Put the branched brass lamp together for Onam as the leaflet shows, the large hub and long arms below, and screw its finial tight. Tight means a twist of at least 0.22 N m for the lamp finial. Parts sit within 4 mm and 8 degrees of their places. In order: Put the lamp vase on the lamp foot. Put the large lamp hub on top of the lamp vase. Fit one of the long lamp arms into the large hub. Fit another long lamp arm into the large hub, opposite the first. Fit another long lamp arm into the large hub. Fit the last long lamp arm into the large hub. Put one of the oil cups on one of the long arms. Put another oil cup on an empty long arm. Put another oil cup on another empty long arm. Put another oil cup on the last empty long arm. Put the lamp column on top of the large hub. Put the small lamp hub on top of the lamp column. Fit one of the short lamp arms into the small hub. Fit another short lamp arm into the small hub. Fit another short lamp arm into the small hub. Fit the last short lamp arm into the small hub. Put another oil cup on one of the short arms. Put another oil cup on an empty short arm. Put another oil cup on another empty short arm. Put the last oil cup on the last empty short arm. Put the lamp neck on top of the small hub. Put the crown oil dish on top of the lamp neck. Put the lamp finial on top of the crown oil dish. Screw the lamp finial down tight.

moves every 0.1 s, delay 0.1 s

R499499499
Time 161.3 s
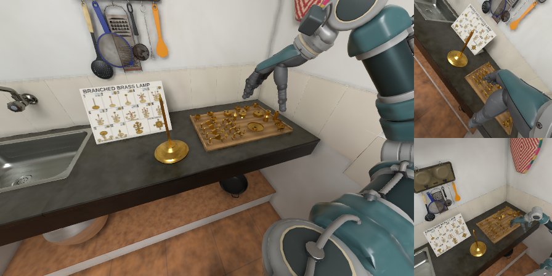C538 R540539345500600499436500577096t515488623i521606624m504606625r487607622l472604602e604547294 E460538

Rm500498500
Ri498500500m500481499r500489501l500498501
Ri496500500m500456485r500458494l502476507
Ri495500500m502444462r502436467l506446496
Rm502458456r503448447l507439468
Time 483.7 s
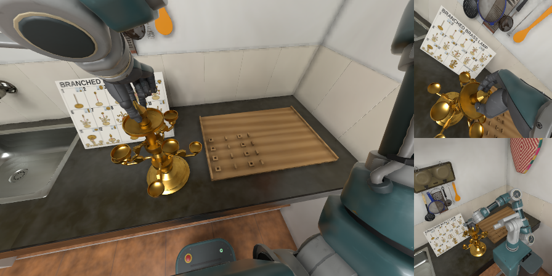C550 R459551315499600499500501600026t515524624i524564625m507566626r490541557l478542552e541483288 E490550

R500499498500558499500
R500499498500558499500r500502499e450509504
R500499497500557499500e458523520
R500499497500547500500e471530530
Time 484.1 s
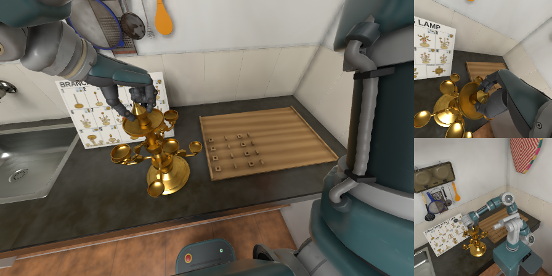C550 R459551315499600500565501576026t515524624i524564625m507566626r490542556l478542551e526483286 E490550

R500499497500535500500e481528527
R499498497500520499500
hold
R499499497500502500500
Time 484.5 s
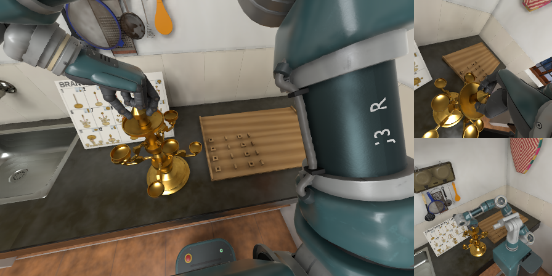C550 R459551315500600500591500541026t514524624i524564625m507566626r490543556l478542551e517493295 E490550

hold
hold
R499499498500498500500t502512498i499493498m499492497
R499499498500497500500t500502500i500499500m500499500
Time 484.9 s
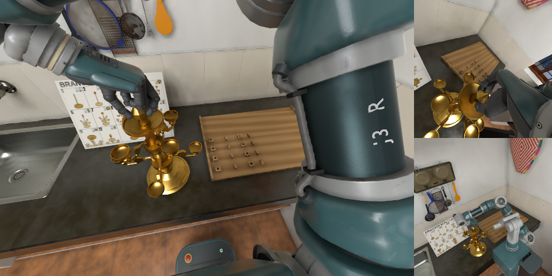C550 R459551315499600500591501541026t515523624i524564625m507566626r490543556l478542551e517493295 E490550

R499499498500494500500t500499500i500501500m500501500
R499499498499489500500t500499500i500502500m500502500
R499499498500480500500t499498500i500502500m500502500
R499500499500471500500t500497500i500502500m500502500e518494500
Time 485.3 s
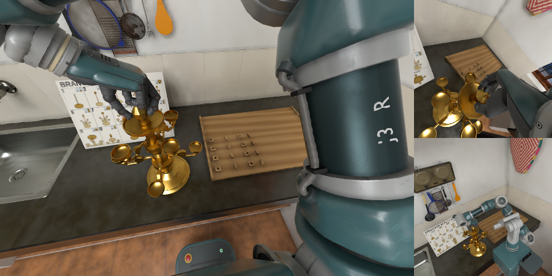C550 R459551315499600499584501555031t515522624i525568626m507568626r490543556l478542551e520493296 E490550

R499500499500458500500t500494500i499508499m500508499r500498502l500499502e528491498
R499500499500448500500t500497500i499508499m500507499r500499504l500499503
R500499499500442500500t500499500i499505500m500504499r500497504l501498505e548505513
R500500500500441500500t500501500r500499506l500499503e552518523
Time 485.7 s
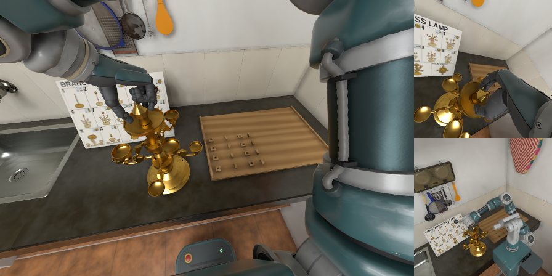C550 R459551315500600499541501591042t515518624i524575625m507575625r490542559l478541553e529490296 E490550

R500499499500441501500r500499503l501498504
R499500499500442501500r500500502
R499500498500442500500r500500502l501499503
R498500497500442500500l500500502e541542521
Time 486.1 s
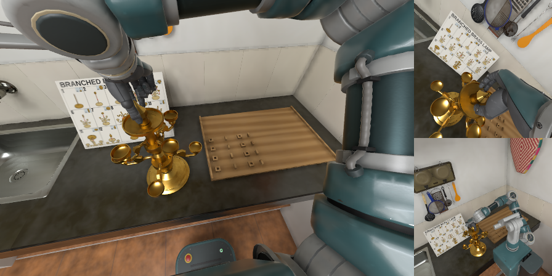C550 R459551315500600499461501592041t515518624i524575626m507575625r490540563l479539558e549500305 E490550

R498500498500442501500r500500502
R499500498500443501500r500500502
R499500499499444500500
R499500499499444500500
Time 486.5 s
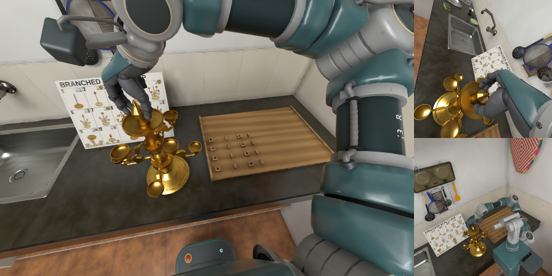C550 R459551315500600500403500526041t515519624i524575626m507575625r490540566l478539560e562522315 E490550

R498500498499443500500e484537517
R499501498500442500500
R499500498500441500500
R500500498500441500500e453520511
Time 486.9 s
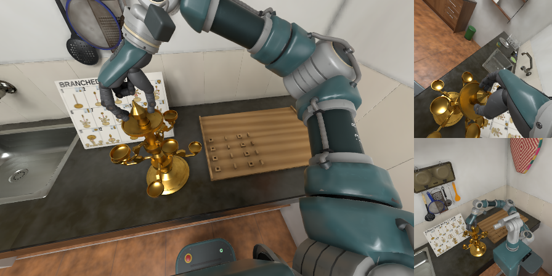C550 R459551315499600500409499458041t515519624i524575626m507575625r490540566l479539560e556532320 E490550

R500500498500441499500e450507505
R500500497500442499500e449496500
R500500497500451499500e457489497
R500500498500463499500e469486495
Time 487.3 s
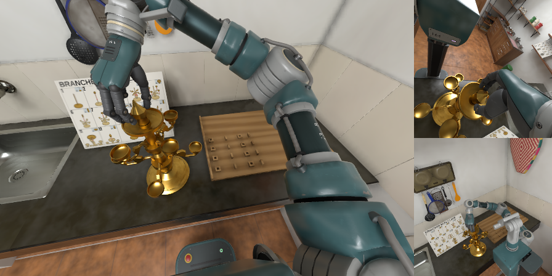C550 R459551314499600499468498405041t515519624i524575626m507575625r490540566l479539560e537536323 E490550

R500500499500479499500
R500500499500491499500
hold
hold
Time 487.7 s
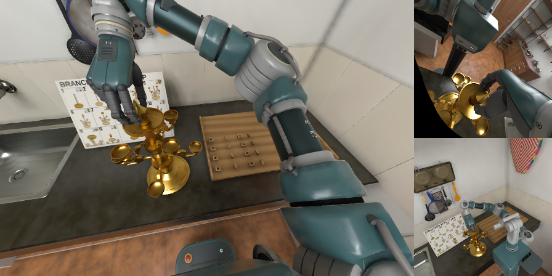C550 R459551314499600498494498400041t515519624i524575626m507575625r490540566l479539560e529533321 E490550

hold
R499500498501501500500t500505500i500495500m500496500
R499500498501502500500i500494500m500495500
R499500499500503500500t500505500i500494500m500495500
R499500499500504500500t500499500i500494500m500495500
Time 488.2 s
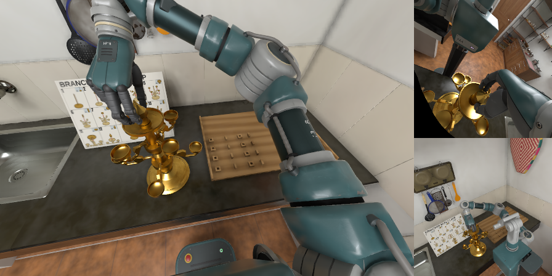C550 R459551314500600499492499400034t515521625i524570626m507571625r490540566l479539560e530533322 E490550

R499500498500509500500t500499500i500494500m500495500e509496500
R499499498500515500500i500494500m500495500
R500499498500524500500i500499500m500495500
R499500499501534500500m500498500
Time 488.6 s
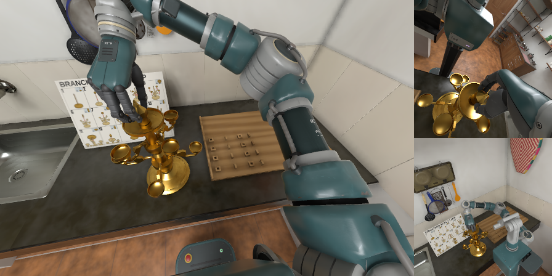C550 R459551314500600499477498403030t515520625i524565626m507566625r490540566l479539560e535532322 E490550

R499500500501545500500t501509498i499495498m500497498r500500499l500500499e543494498
R499500500501553501500t501517496i499490497m499494497r500500497l501500497
R499500500500557501500t502522495i498488497m499490496e551481488
R499499500500558501500t502519495i498488496r500500497
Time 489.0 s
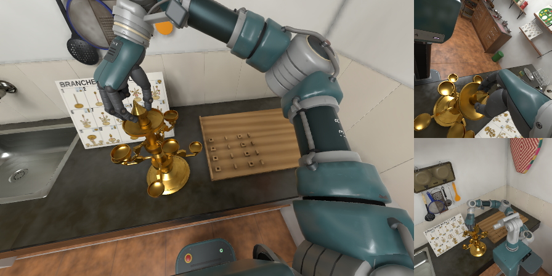C550 R459552314500600500430500429027t515523624i524564626m507566625r490540565l479539558e548530321 E490550

R499499500501558500500i498488496m500489496r500500497l501500498
R499500500501557500500i498487496l501500498e526459474
R499499500501556501500r500500497l500500498
R500499499501556501500r500500497l500500498
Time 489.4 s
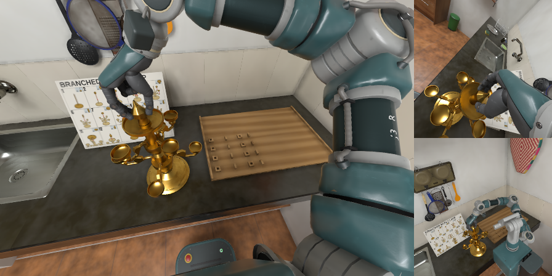C550 R459551315500600499401500510026t514524624i525564625m507565625r490540561l479539555e564512310 E490550

R500500499501556500500e489449467
R500500499500555500500t504519496r500501498l500501498
R500500499500556500500e465453466
R501500499501557499500
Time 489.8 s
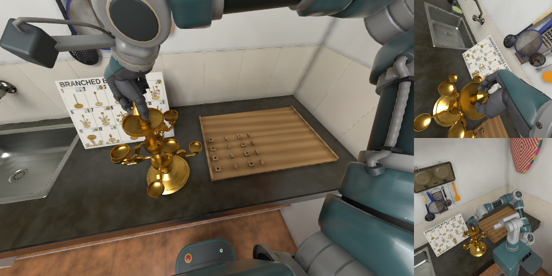C550 R459551315499600499435500576026t514524624i525564626m507566625r490540558l479540553e556493297 E490550

R501500498501558499500r499501498l500501499
R500500498501558499500e444474471
R500500498501559499500e444488483
R500500498501559499500r500502499l500501499
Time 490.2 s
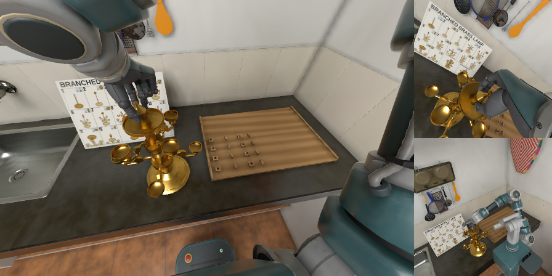C550 R459551315498600499510501600026t515524624i525564626m507565625r490541556l478541552e536482286 E490550

R500500498500558499500e450509502
R500499497500557499500e458522518
R499499497500548499500e470529529
R499499497500535499500e480527526
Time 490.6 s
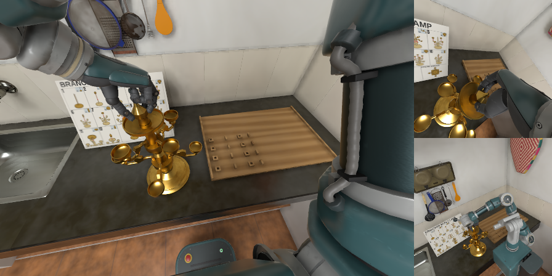C550 R459551315498600500572501569026t515524624i525564626m507566625r490543556l478542551e522486289 E490550

R499499497500520499500
hold
R499499497
hold
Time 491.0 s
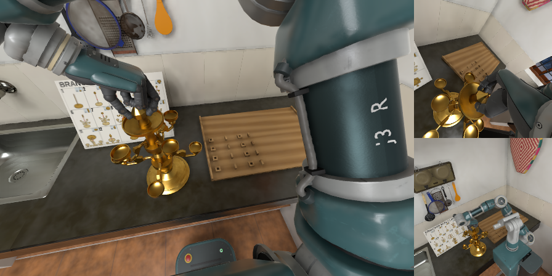C550 R459551315499600500591501542026t515524624i525564626m507566625r490543556l478542551e517493295 E490550

hold
Rt502511498i498492498m499494498
R499499498500498500500t500502500i500499500m500499500
R499499498500494500500t500499500i500501500m500501500
R499500498500489500500t500499500i500501500m500501500
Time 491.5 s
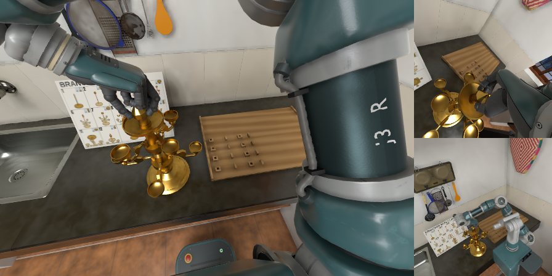C550 R459551315499600500591501542027t515523625i525565626m506566626r490543556l478542551e517493295 E490550

R499500498500481500500t500498500i500501500m500502500
R499500499500471500500t500497500i500502500m500502500e517495500
R499500499500458500500t500494500i500509499m500508499r500498502l500499502e527491498
R499499499500448499500t500496500i499510499r500499504l500499503
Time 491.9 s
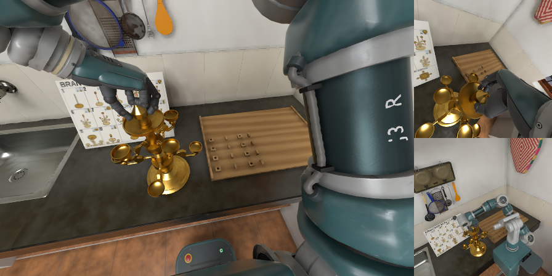C550 R459551315499600499577501564032t515521625i525568626m507569626r490543556l478542551e522492295 E490550

R500499498500443500500t500499500i499506499m500505500r500497505l501498506
R500500499500441500500m500501500r500499506l500499504
R500500499500441500500r500500504l500500502
R499500499500441500500r500500504l500500502
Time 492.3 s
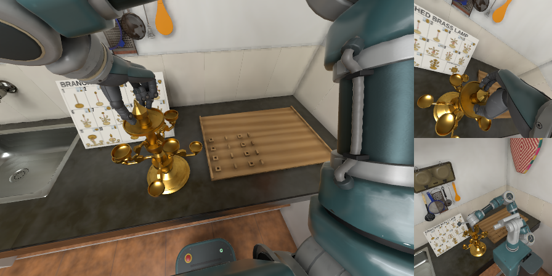C550 R459551315500600499500501600042t515518625i524576625m507575625r490540562l478540556e544496303 E490550

R499500498500442501500r500500502
R499500498500442501500i500499500r500500502e542544522
R499500498500443500500l501500501
R498500498500443500500r500500501
